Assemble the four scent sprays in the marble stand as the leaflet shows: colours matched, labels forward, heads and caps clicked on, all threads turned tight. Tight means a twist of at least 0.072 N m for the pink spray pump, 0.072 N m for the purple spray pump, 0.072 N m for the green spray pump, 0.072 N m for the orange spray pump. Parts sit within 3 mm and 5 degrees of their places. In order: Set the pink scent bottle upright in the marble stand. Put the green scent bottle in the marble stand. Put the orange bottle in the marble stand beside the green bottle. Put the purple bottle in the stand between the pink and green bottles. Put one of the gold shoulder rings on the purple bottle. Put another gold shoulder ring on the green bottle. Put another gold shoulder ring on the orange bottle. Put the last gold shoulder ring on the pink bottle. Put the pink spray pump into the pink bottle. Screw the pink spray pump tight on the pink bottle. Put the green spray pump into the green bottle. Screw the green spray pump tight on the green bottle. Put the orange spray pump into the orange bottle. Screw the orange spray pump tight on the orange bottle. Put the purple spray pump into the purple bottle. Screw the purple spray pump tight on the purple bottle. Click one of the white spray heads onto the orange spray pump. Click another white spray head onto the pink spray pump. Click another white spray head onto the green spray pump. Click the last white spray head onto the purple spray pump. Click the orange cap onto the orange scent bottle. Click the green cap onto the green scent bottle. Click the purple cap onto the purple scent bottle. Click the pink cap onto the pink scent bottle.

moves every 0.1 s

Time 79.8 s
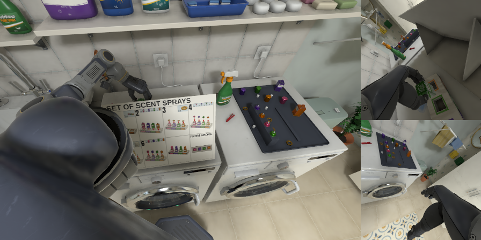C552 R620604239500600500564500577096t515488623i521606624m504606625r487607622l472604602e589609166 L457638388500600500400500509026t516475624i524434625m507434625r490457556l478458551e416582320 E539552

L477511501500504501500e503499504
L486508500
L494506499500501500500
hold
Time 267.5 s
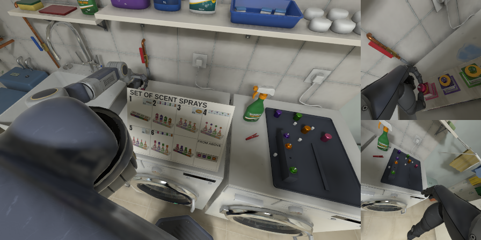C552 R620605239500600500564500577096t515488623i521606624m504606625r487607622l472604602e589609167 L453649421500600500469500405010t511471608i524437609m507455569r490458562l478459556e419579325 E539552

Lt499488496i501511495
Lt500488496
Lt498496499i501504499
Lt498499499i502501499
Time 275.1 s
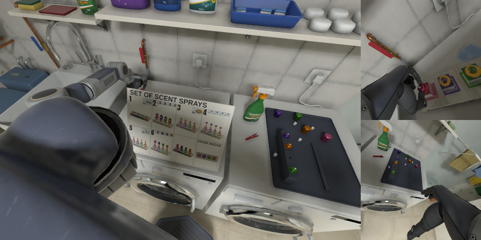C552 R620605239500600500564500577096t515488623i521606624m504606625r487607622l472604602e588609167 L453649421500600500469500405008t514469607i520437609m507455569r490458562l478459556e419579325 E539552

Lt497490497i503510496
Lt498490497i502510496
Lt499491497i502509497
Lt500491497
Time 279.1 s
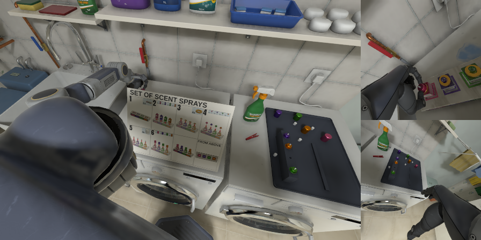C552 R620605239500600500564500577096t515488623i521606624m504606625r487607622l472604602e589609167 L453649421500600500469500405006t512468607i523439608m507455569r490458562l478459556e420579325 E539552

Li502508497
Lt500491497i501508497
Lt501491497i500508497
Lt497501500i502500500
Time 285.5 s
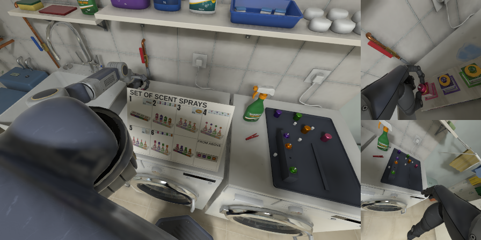C552 R620605239500600500564500577096t515488623i521606624m504606625r487607622l472604602e589609167 L453649421500600500469500405005t506467607i529440608m507455569r490458562l478459556e420579325 E539552

Lt499504500i500495500
Lt506504500i495494500
L500499499t511504500i490495500
Lt512503500i490497500
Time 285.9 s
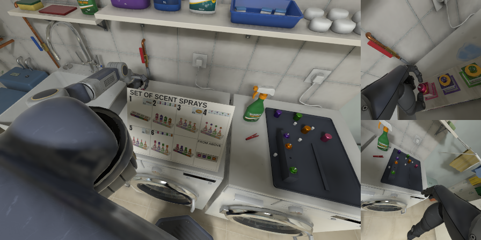C552 R620605239500600500564500577096t515488623i521606624m504606625r487607622l472604602e589609166 L453649421500600500469500405013t513472607i523433608m507455569r490458562l478459556e420580325 E539552

Lt508500500i493501500
Lt503495499i497506499
Lt501491498i500510498
Lt498491497i501510497
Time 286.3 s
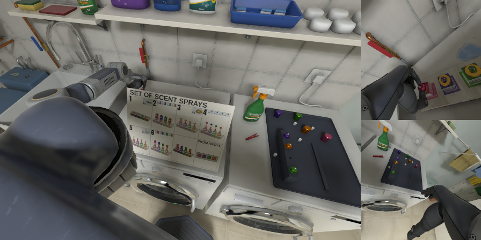C552 R620605239500600500564500577096t515488623i521606624m504606625r487607622l472604602e589609167 L453649421500600500469500405007t518469606i518438608m507455569r490458562l478459556e420580325 E539552

hold
hold
Li502507497
hold
Lt499493497i503507497
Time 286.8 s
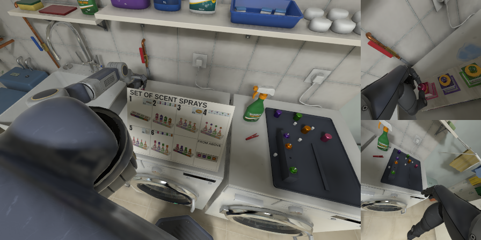C552 R620605239500600500564500577096t515488623i521606624m504606625r487607622l472604602e589609167 L453649421500600500469500405007t517468606i519439608m507455569r490458562l478459556e420580325 E539552

Lt498493497
hold
hold
Lt497501500i501500500
Lt497502500i502497500
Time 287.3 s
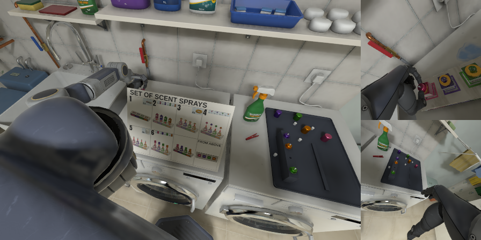C552 R620605239500600500564500577096t515488623i521606624m504606625r487607622l472604602e589609167 L453649421500600500469500405007t514469606i522438608m507455569r490458562l478459556e420580325 E539552

Lt497504500i502495500
Lt499503500
Lt502502500i499497500
Lt504501500i496498500
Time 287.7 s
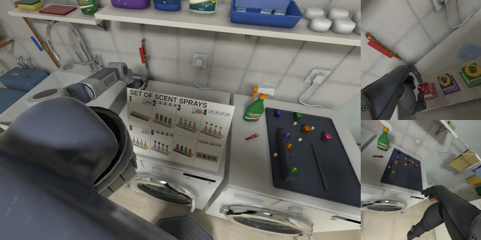C552 R620605239500600500564500577096t515488623i521606624m504606625r487607622l472604602e589609166 L453649421500600500469500405013t513472606i522433608m507455569r490458562l478459556e420580325 E539552

Lt505501500i495499500
Lt504500500i496501500
Lt503497499i499505499
Lt501493498i500509498
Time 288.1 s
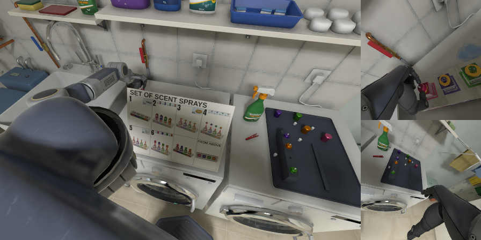C552 R620605239500600500564500577096t515488623i521606624m504606625r487607622l472604602e589609166 L453649421500600500469500405011t518471606i518436608m507455569r490458562l478459556e420580325 E539552

Lt500490498i501511498
Lt498492498i501508498
hold
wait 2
Li502507497
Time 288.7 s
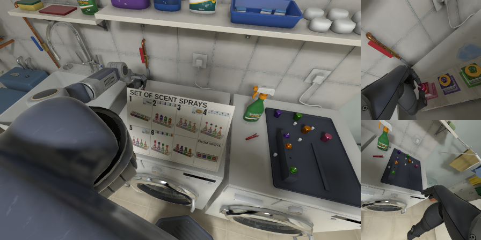C552 R620605239500600500564500577096t515488623i521606624m504606625r487607622l472604602e589609167 L453649421500600500469500405007t517469606i518439608m507455569r490458562l478459556e420580325 E539552

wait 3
Lt499493498
Lt500495498i501505498
Lt500500499i501499499
Lt500504500i501495500
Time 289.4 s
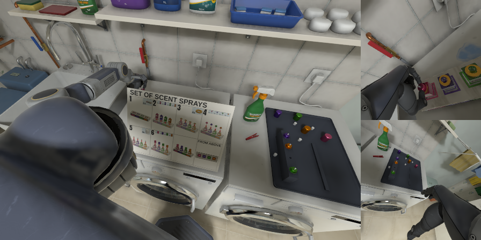C552 R620605239500600500564500577096t515488623i521606624m504606625r487607622l472604602e589609167 L453649421500600500469500405008t517469606i520437608m507455569r490458562l478459556e420580325 E539552

Li500495500
hold
Lt501501500i498498500
Lt502501500
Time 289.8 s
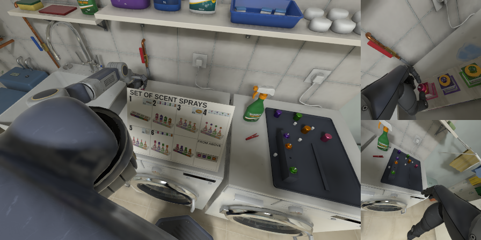C552 R620605239500600500564500577096t515488623i521606624m504606625r487607622l472604602e589609166 L453649421500600500469500405013t517472607i519433608m507455569r490458562l478459556e420580325 E539552

Lt499500500i501500500
Lt500501500i500499500m500501502r500500501
Lt499502500i498499500m500501504r500500502l500501503
Li498499499m500501504l501502503
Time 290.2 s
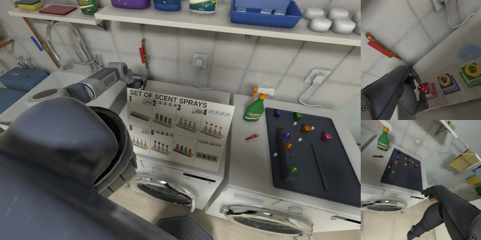C552 R620605239500600500564500577096t515488623i521606624m504606625r487607622l472604602e589609166 L453649421500600500469500405015t517474607i518432608m507456572r490458563l478460558e420580325 E539552

Lt500501500l501501503
L500499498r500501501
L501498498m500500501
Lr500501501
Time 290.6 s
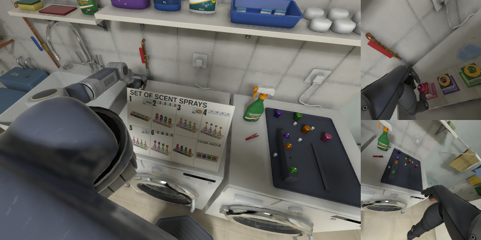C552 R620605239500600500564500577096t515488623i521606624m504606625r487607622l472604602e589609166 L453649421500600500469500405016t517475607i517432607m507456574r490459565l479461559e419579325 E539552

hold
Lr500501501
hold
Lt500495500i500505500
hold
Lt501496500
Lt501498500i501505500
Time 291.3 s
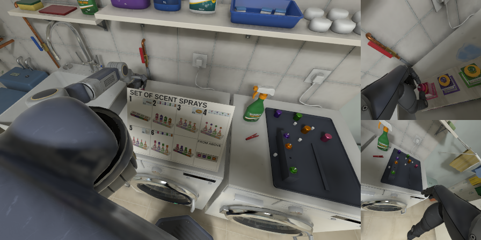C552 R620605239500600500564500577096t515488623i521606624m504606625r487607622l472604602e589609166 L453649421500600500469500405009t517470607i518436607m507456574r490460566l479461560e419579325 E539552

hold
Lt500502500i500501500
Lt500493496i501507496m500500498r500500499l500500499
Lt501485492i502513492m500500497r500500497l500500497
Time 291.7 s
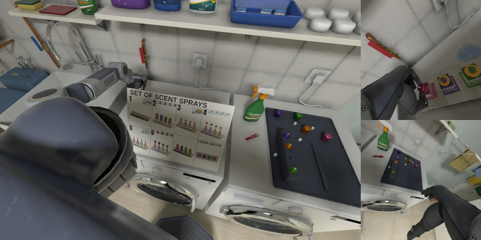C552 R620605239500600500564500577096t515488623i521606624m504606625r487607622l472604602e589609166 L453649421500600500469500405007t517470606i518439607m507456573r490460565l479461559e420579325 E539552

Lt502481490i503516490m500500497
Lt502483491m500500497r500500497
L500499498500502500500t502481490i503518489m500500497r500500497l501499498
L501500498500508500500i501519489m500500497l501499498
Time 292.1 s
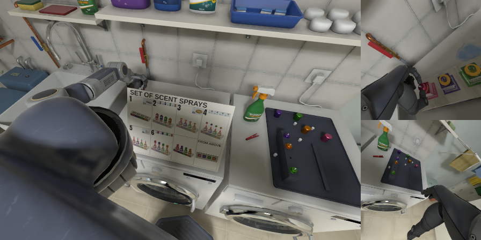C552 R620605239500600500564500577096t515488623i521606624m504606625r487607622l472604602e589609166 L453649421500600500467500406006t519469606i521439608m507456569r490460561l479460556e420580325 E539552

L502500499500513500500m500500497r500500497l501499498
L501500499500516500500m500500497l500500498
L501500498500516500500m500500497r500499497l500500498e506505504
L501500498500516500500
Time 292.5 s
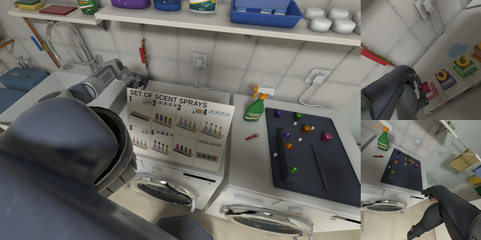C552 R620605239500600500564500577096t515488623i521606624m504606625r487607622l472604602e589609167 L453649421500600500446500416006t520468606i518439608m507456566r490459558l479460553e422582326 E539552

L501500499500516500500m500500497r500499498l500499498
L501500499500516500500
L501500498500516500500
L501500498500516500500i504519488m500499499r500499499l500499499
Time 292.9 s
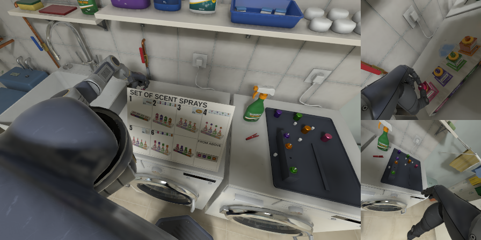C552 R620605239500600500564500577096t515488623i521606624m504606625r487607622l472604602e589609166 L453649421500600500428501430006t522468606i518439608m507456563r490459557l478459552e426584329 E539552

L501500498500514501500
L501500498500509501500
hold
hold
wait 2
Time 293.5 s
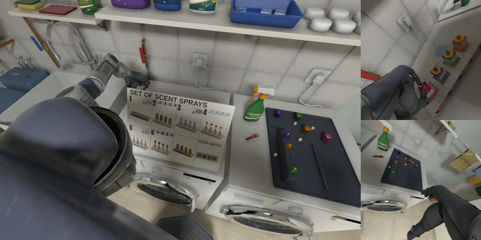C552 R620605239500600500564500577096t515488623i521606624m504606625r487607622l472604602e589609166 L453649421500600500421500438006t522468606i518439608m507455563r490458556l478458551e430584332 E539552

hold
Lt496482490i504519487r499499499
hold
hold
L500499499500500500500
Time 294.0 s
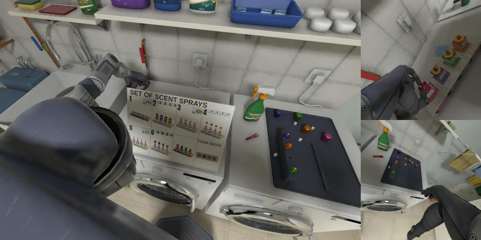C552 R620605239500600500564500577096t515488623i521606624m504606625r487607622l472604602e589609166 L453649421500600500421500438006t522468606i518439608m507455563r489457556l478458551e430583332 E539552

hold
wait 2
L500499499500500500500
hold
hold
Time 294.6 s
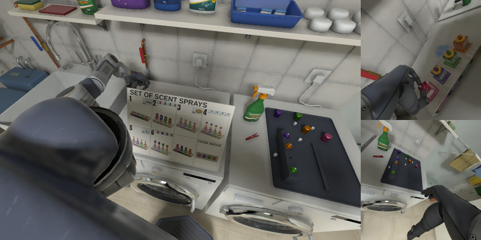C552 R620605239500600500564500577096t515488623i521606624m504606625r487607622l472604602e589609166 L453649422500600500422500437006t522468606i518439608m507455563r489457556l478458551e430583332 E539552

Lt495482490i504520487
Lt496484492i503517489
Lt498493497i502508496
Lt501501500i500499500
Lt502502500i499498500
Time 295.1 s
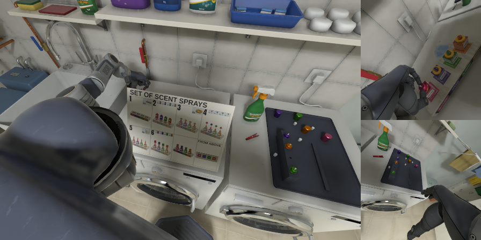C552 R620605239500600500564500577096t515488623i521606624m504606625r487607622l472604602e589609166 L453649422500600500422500438007t520469606i519438608m507455563r489457556l478458551e430583332 E539552

Lt502504501i499497500
Lt500505501i499496500
Lt499508501i499492500m500501504r500501504l501502502
Lt497505500m500501506r500501503l500501503
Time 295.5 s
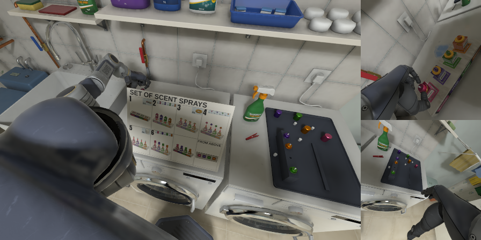C552 R620605239500600500564500577096t515488623i521606624m504606625r487607622l472604602e589609166 L453649422500600500422500438017t521476608i517431608m507456565r490458557l478459552e430583332 E539552

Lt497502499m500500506r500502507l501502506
Lt497500499m500500506r500501504l500500504
Li500500499m500500506l500500502
Lr500500502l500500502
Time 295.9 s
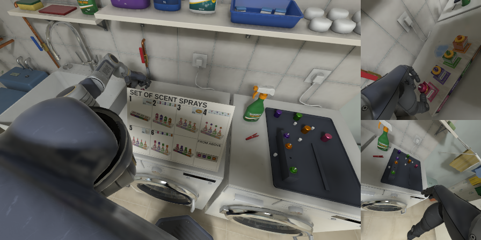C552 R620605239500600500564500577096t515488623i521606624m504606625r487607622l472604602e589609166 L453649422500600500422500438019t517477607i517429608m507456573r490459562l478460557e430583332 E539552

hold
Lr500500502
Lr500500502l501500501
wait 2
Lr500501501l500501501
L500498498
L501493498500501500500
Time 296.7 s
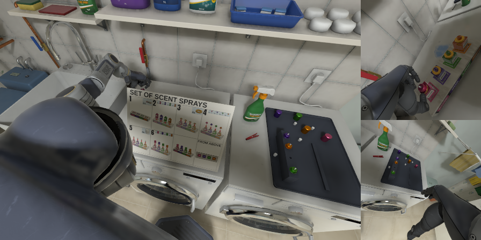C552 R620605239500600500564500577096t515488623i521606624m504606625r487607622l472604602e589609166 L453648421500600500422500438019t517477607i517429607m507456574r490460566l478461560e430583332 E539552

L501486497
L505477496l501500500
L510471494
L522468491500499500500
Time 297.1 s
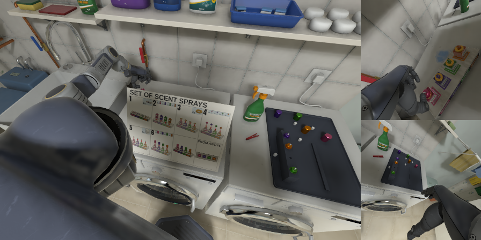C552 R620605239500600500564500577096t515488623i521606624m504606625r487607622l472604602e589609166 L457638420500600500421500438019t517477607i517429607m507456574r490460566l479461560e426580331 E539552

L533468488500498500500e487485494
L542473485500497500500e490485497
L546478483500497500500e494489498
L548483482500497500500e498488502
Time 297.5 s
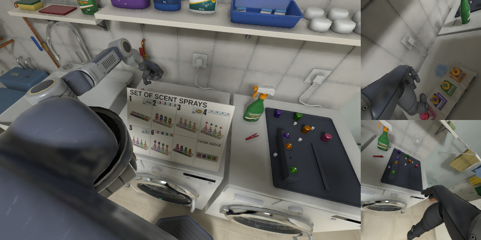C552 R620605239500600500564500577096t515488623i521606624m504606625r487607622l472604602e589609167 L475627414500600500424500435019t517477607i517429607m507456574r490460566l479461560e421575328 E539552

L549486482500497499500e502487506
L549487482500498499500
L549488482500498499500
L548489480500497500500e511488512
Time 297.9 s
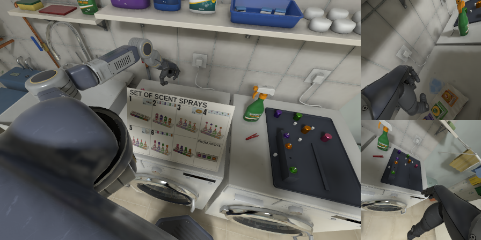C552 R620605239500600500564500577096t515488623i521606624m504606625r487607622l472604602e589609166 L497622406500600500426500432019t517477607i517429607m507456574r490460566l479461560e423570331 E539552

L548490479e514486514
L548490478500498500500e515485514
L548490477500498499500e520487516
L547490477e522487516
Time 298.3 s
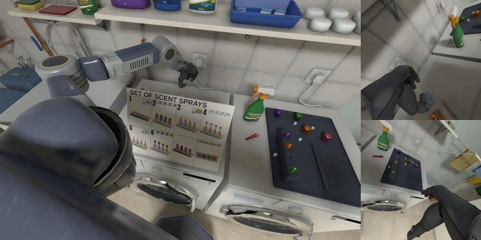C552 R620605239500600500564500577096t515488623i521606624m504606625r487607622l472604602e588609166 L518618396500600500428500430019t517477607i517429607m507456574r490460566l479461560e430564338 E539552

L546491476500499500500
L546491474499498500500
L546490474e530491515
L545491473e531490514
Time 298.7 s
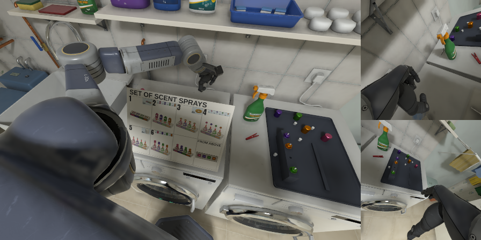C552 R620605239500600500564500577096t515488623i521606624m504606625r487607622l472604602e589609166 L538614385500600500430500429019t517477607i517429607m507456574r490460566l479461560e442559344 E539552

L544492472e534493513
L544493471500499500500e538495512
L544494471e540494510
L543496469e541496508
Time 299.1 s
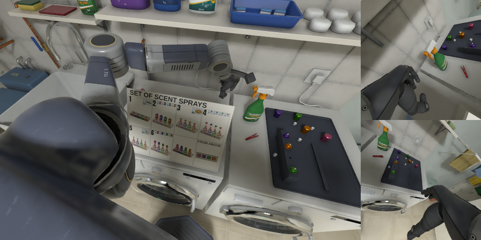C552 R620605239500600500564500577096t515488623i521606624m504606625r487607622l472604602e588610166 L557612373500600500430500428019t517477607i517429607m507456574r490460566l479461560e458556349 E539552

Re502500500 L542498468501499500500e541498505
L541501467e542500503
L539503466500499499500e543501500
L538505464500499499500e545500497
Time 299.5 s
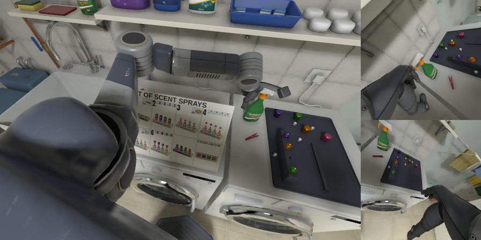C552 R620605238500600500564500577096t515488623i521606624m504606625r487607622l472604602e588609166 L575613358500600500432500427019t517477607i517429607m507456574r490460566l479461560e476555351 E539552

L537507463500498500500e547503494
L536509463e544506492
L534513462500498500500e545508488
L531515461e544509486
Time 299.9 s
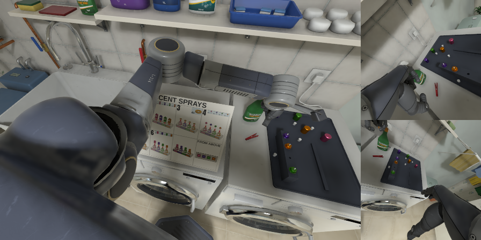C552 R620605238500600500564500577096t515488623i521606624m504606625r487607622l472604602e588609167 L591618341500600500434500425019t517477607i517429607m507456574r490460566l479461560e496557347 E539552

L530516461500498499500e540509483
L529518461500498499500
L528520461500498500500
L527523462500498500500e539514473
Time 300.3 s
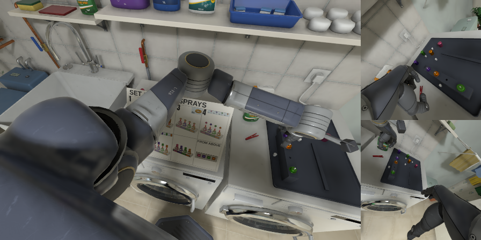C552 R620605239500600500564500577096t515488623i521606624m504606625r487607622l472604602e588609167 L604627324500600500436499423019t517477607i517429607m507456574r490460566l479461560e513562338 E539552

L527524463500498500500e535513471
L524525466500498499500e532514470
L520527471
L513525480500499499500
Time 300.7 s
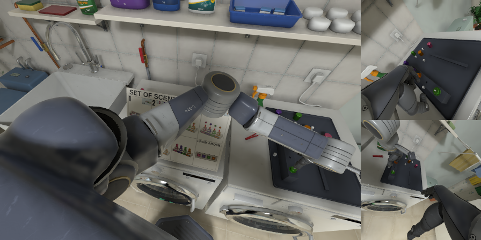C552 R620605239500600500564500577096t515488623i521606624m504606625r487607622l472604602e588609167 L614638311500600500438500422019t517477607i517429607m507456574r490460566l479461560e527568325 E539552

L508522488
L503516494
L500510497
hold
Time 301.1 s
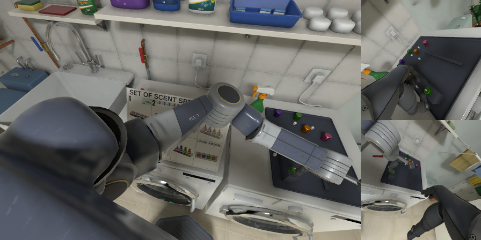C552 R620605239500600500564500577096t515488623i521606624m504606625r487607622l472604602e588609167 L616645308500600500438500421019t517477607i517429607m507456574r490460566l479461560e530573320 E539552

L499500499
hold
hold
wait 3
L497499501
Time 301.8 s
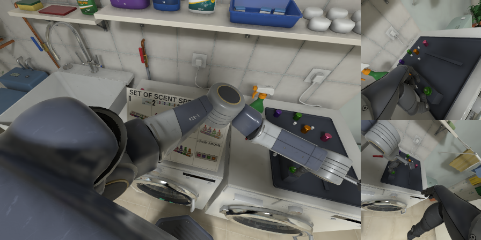C552 R620605239500600500564500577096t515488623i521606624m504606625r487607622l472604602e588609167 L616645308500600500438500421019t517477607i517429607m507456574r490460566l479461560e530573320 E539552

hold
hold
hold
L498504501
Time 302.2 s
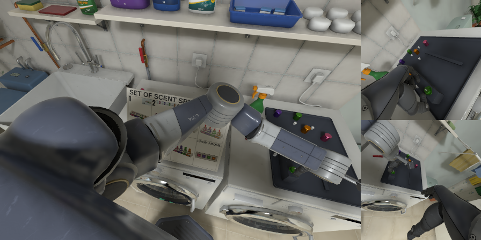C552 R620605239500600500564500577096t515488623i521606624m504606625r487607622l472604602e588609167 L616645308500600500438500421019t517477607i517429607m507456574r490460566l479461560e530573321 E539552

L498508501
L497513501
L498515501
L499514500e504505494
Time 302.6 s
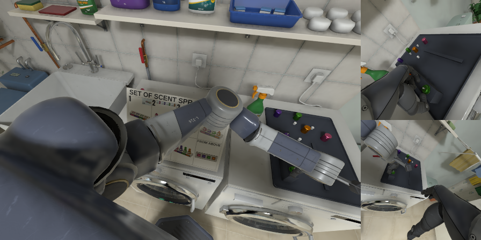C552 R620605239500600500564500577096t515488623i521606624m504606625r487607622l472604602e588609167 L616650309500600500438500421019t517477607i517429607m507456574r490460566l479461560e530576320 E539552

L498512499
L498508500
L498504500
L499501500
